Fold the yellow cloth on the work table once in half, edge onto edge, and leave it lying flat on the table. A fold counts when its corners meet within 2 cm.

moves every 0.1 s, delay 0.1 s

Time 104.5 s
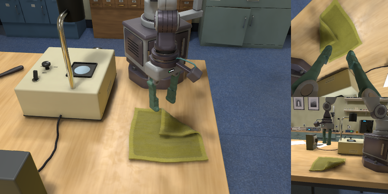C538 R511612386500600500421500438040

R502547509500495500500
R502538506500496500500
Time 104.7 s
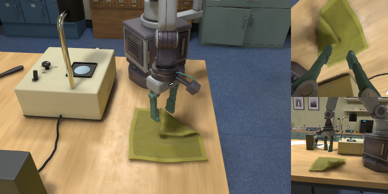C538 R512626388500600500424500434040

R501524503
R500510500499499500500
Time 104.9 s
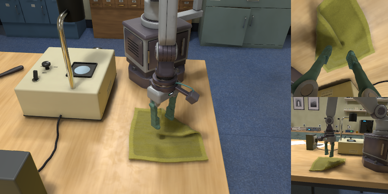C538 R512631389500600501426500433040

hold
hold
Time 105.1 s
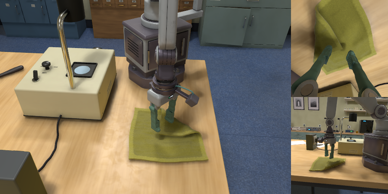C538 R512632389500600500426500433040

R500509501
R499519502
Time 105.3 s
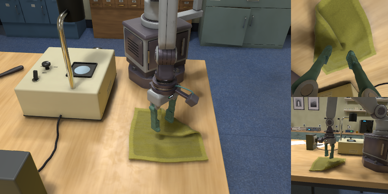C538 R512634389500600500426500433040

R499521501
R500518500500501500490
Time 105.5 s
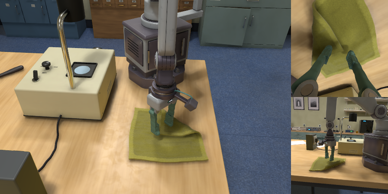C538 R512638390500600500426500433040

R501511501
R503504502500500500482
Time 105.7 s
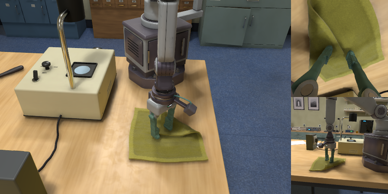C538 R512641390500600500425500433030

R504500503
R504500503500500500490
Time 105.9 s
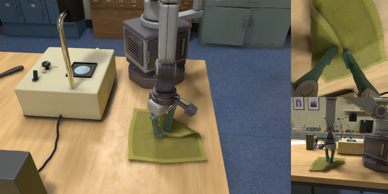C538 R513641390500600500426500433020

R503500504
R503500504500500500495
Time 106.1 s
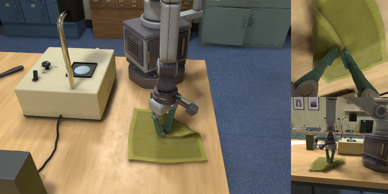C538 R513641391500600500426500433011

R504500503500500500495
R504500503
